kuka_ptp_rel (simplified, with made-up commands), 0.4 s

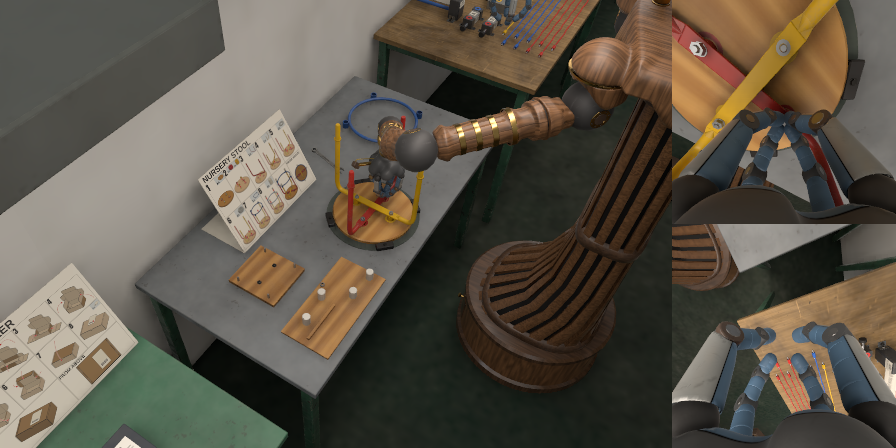R joints 83 87 -83 117 90 -98 98, 539 -487 388, 0 0 -100, 43 -90 0, 40, tips 0 -30 179, 30 0 179, 0 30 179, -29 0 178. L joints 49 84 -124 102 75 -59 -123, 610 275 58, -1 1 -100, 100 -3 -1, 6, tips 0 13 180, 12 0 178, -1 -13 180, -13 1 179. Torso joints 379. Base. Camera -42 1617 1579, 35 -55 -75, -84 -54 1

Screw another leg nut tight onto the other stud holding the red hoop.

R: PTP_REL {A1 0.10, A2 0.02, A3 0.06, A4 0.11, A5 0.05, A6 -0.01, A7 0.01}
R: GRIP(40.0)
L: PTP_REL {A1 -0.07, A2 1.38, A3 -0.35, A4 1.03, A5 0.56, A6 0.78, A7 -10.32}
L: GRIP(7.7)
L: SET_thumb({thumb_x 0.0, thumb_y 0.5, thumb_z -1.5})
L: SET_index({index_x 4.7, index_y -1.6, index_z 3.8})
L: SET_middle({middle_x 1.7, middle_y -6.8, middle_z 0.1})
L: SET_ring({ring_x -2.4, ring_y -1.4, ring_z 0.5})
